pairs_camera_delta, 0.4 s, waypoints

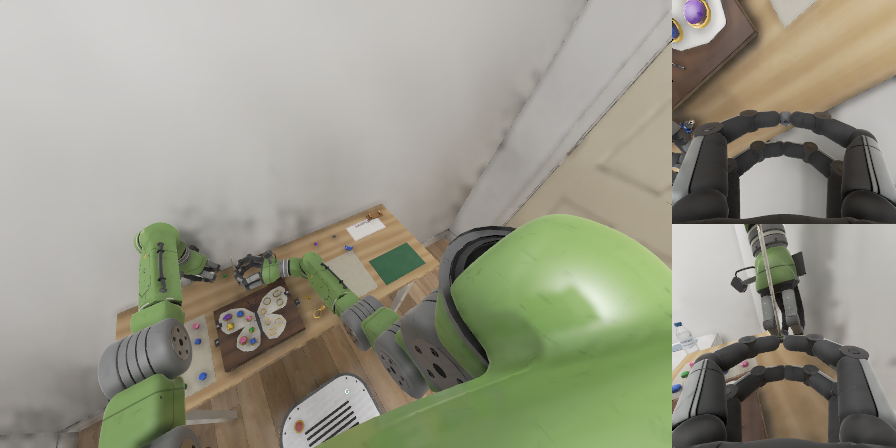R -340 166 762, -99 8 -8, -11 -66 74, 3, tips 18 -12 131, 18 7 131, -18 6 130, -18 -6 130. L -449 180 783, 3 56 83, -99 -8 9, 8, tips 18 13 131, 18 -11 131, -18 -6 130, -18 6 129. Base. Camera 802, 0 -65 -76

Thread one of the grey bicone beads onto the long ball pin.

R: position x=+0 y=+0 z=+0 rotation rx=+0.1 ry=+0.0 rz=+0.0 grip=-3 thumb thumb_x=+0 thumb_y=+9 thumb_z=-5 index index_x=+0 index_y=-14 index_z=-10 middle middle_x=+0 middle_y=-11 middle_z=-6 ring ring_x=+0 ring_y=+12 ring_z=-7 | L: position x=+38 y=-53 z=-65 rotation rx=+2.3 ry=+25.3 rz=+24.0 grip=-8 thumb thumb_x=+0 thumb_y=-8 thumb_z=-4 index index_x=+0 index_y=+12 index_z=-8 middle middle_x=+0 middle_y=+9 middle_z=-6 ring ring_x=+0 ring_y=-9 ring_z=-6 | base forward=+0 left=+0 turn_left=+0.0
